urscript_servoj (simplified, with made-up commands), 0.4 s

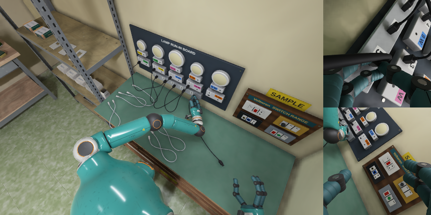R joints 50 130 -87 131 68 66 44, 380 -367 259, 80 60 7, 26 -46 85, 79, tips 0 -48 146, 12 47 147, -12 48 147. L joints 109 3 -125 44 37 -93 -16, 711 75 143, 77 63 5, -42 45 79, 0, tips 0 10 144, 12 -13 147, -12 4 143. Torso joints 435. Base. Camera 104 -205 1024, 40 39 -83, 61 -79 -7
right: servoj([0.8702, 2.2719, -1.5150, 2.2890, 1.1851, 1.1445, 0.7684])
right: rq_move(95)
right: set_thumb([0.000, -0.048, 0.146])
right: set_index([0.012, 0.047, 0.147])
right: set_middle([-0.012, 0.048, 0.147])
left: servoj([1.9048, 0.0513, -2.1838, 0.7746, 0.6481, -1.6284, -0.2706])
left: rq_move(255)
left: set_thumb([0.000, 0.010, 0.144])
left: set_index([0.012, -0.013, 0.147])
left: set_middle([-0.012, 0.004, 0.143])
set_torso([0.435])
set_base([0.000, 0.000, 0.0000])

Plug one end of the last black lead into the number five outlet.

right: servoj([0.8705, 2.2697, -1.5136, 2.2877, 1.1860, 1.1421, 0.7687])
right: rq_move(94)
right: set_index([0.012, 0.048, 0.147])
right: set_middle([-0.012, 0.047, 0.146])
left: servoj([1.9002, 0.0500, -2.1852, 0.7539, 0.6409, -1.6061, -0.2791])
left: set_thumb([0.000, -0.006, 0.136])
left: set_index([0.012, 0.011, 0.135])
left: set_middle([-0.012, 0.011, 0.138])
